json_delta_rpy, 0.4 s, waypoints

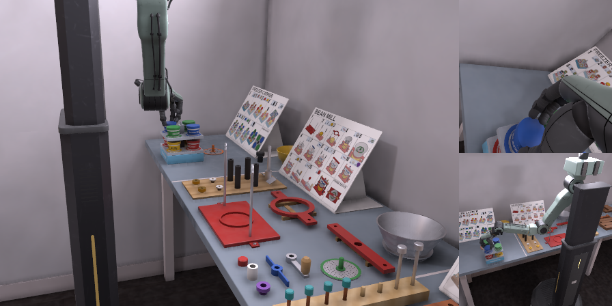R 242 643 163, 0 1 -100, 73 68 1, 49, tips 21 21 149, 31 88 150, 8 90 149, -13 51 70. Base. Camera -120 -1259 600, 31 91 -29, 95 -32 2

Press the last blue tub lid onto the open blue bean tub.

{"arm": {"position": {"x": -0.3, "y": -1.5, "z": -13.8}, "rotation": {"roll": -0.3, "pitch": 0.2, "yaw": 0.0}, "grip": 0.30, "thumb": {"thumb_x": 2.8, "thumb_y": 40.7, "thumb_z": -12.4}, "index": {"index_x": -2.2, "index_y": -19.8, "index_z": -4.8}, "middle": {"middle_x": -0.4, "middle_y": -19.5, "middle_z": -6.0}, "ring": {"ring_x": 0.0, "ring_y": 0.3, "ring_z": -1.7}}}
